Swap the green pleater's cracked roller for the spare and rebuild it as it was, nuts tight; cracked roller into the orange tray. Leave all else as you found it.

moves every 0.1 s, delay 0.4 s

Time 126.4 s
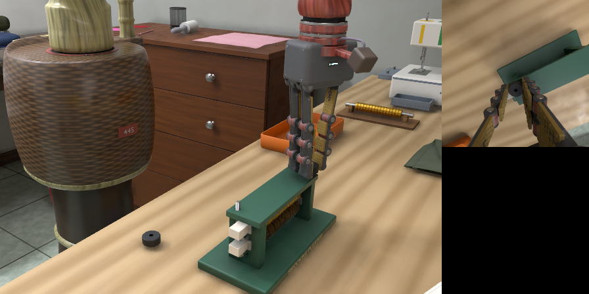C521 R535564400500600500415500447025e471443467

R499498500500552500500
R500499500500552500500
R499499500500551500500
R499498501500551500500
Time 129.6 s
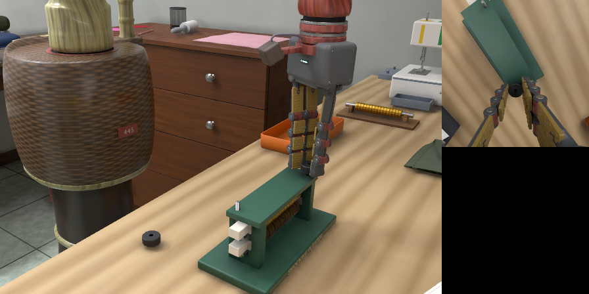C521 R535564399500600500448501586026e471443467

R498497502501448500500
R498497502501449500500
R498497502500453500500
R498497502500470500500
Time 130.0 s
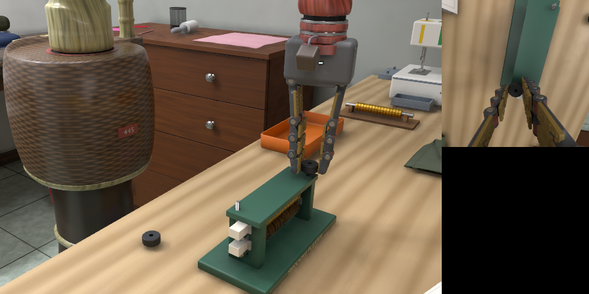C521 R535564399500600499404500527025e471442467

hold
hold
hold
R498489502
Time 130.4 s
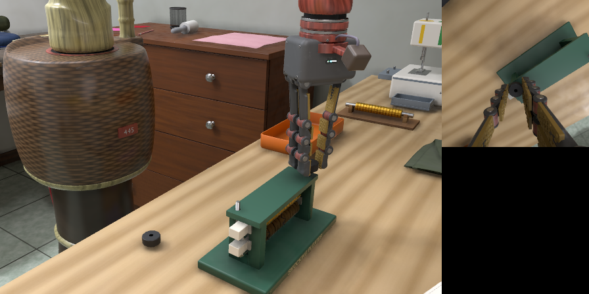C521 R535563399500600500411500455025e471442467

R495480505
R484481518500507500500
R473491532501514501500
R468500541501518501500
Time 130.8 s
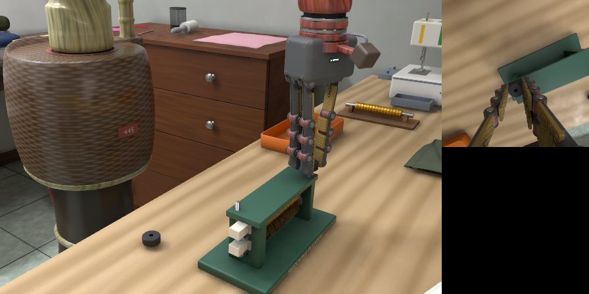C521 R535563399500600500416500446025e470442467

R468504541500519501500
R471516536500519501500
R475528530501519500500
R483541521501519500500
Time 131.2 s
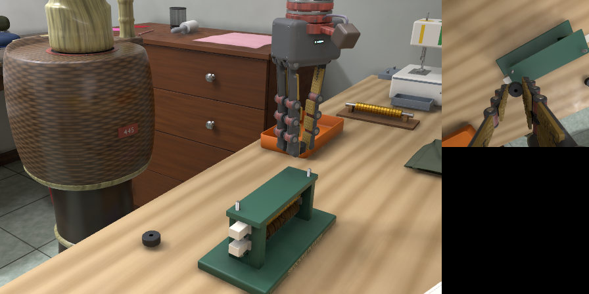C521 R529558407500600500411500455025e466433472

R489546512500519500500
R494544506500514501500
R497536503500507500500
R498524502500503499500
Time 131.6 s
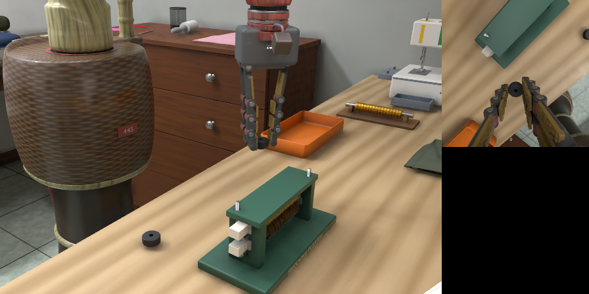C521 R517565422500600500402500482025e461427479

R498513501499501499516
R499504500
hold
hold
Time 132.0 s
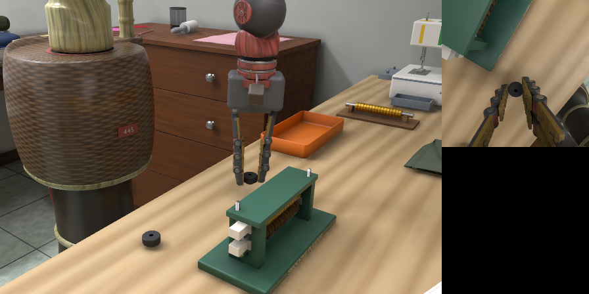C521 R514584425499600501400499502025e465436475

hold
hold
hold
hold
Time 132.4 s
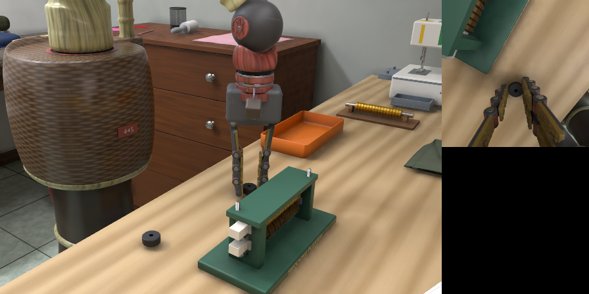C521 R514588426500600500400500503025e466438474

hold
hold
R499486500500502500527
R499472499500505500500
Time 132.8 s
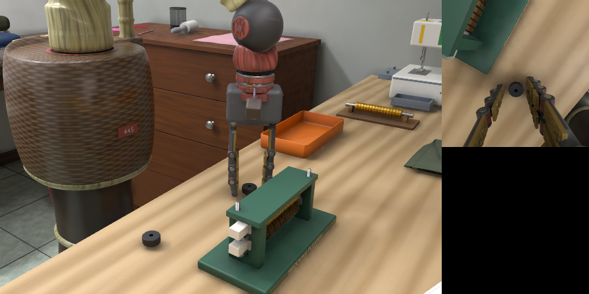C521 R514588425500600500400500503042e466438474

R500458494500509500500
R501453488500514500500
R504454476500517500500
R505463465501517500500
R507477455501517500500
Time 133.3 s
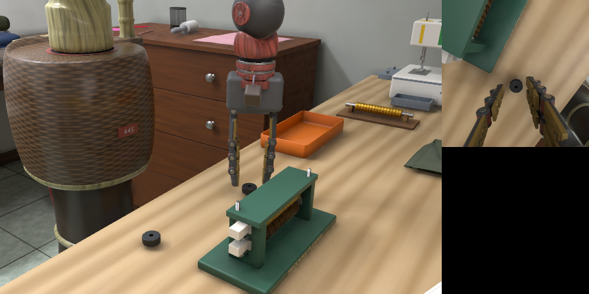C521 R514580425500600500400500508042e465435475

R508490449500517500500
R508498448500517501500
R507500450499516500500
R505501461499513500500
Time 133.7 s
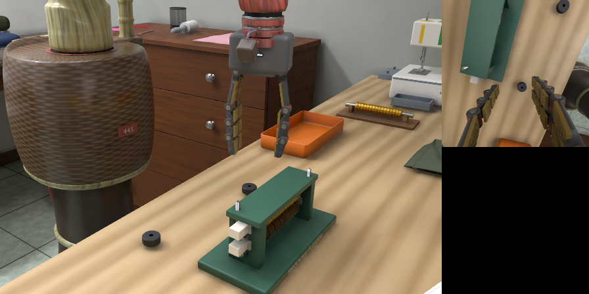C521 R516563413500600500405500531066e460428476

R503501473499509500500
R501500487
hold
R500497501499500499500
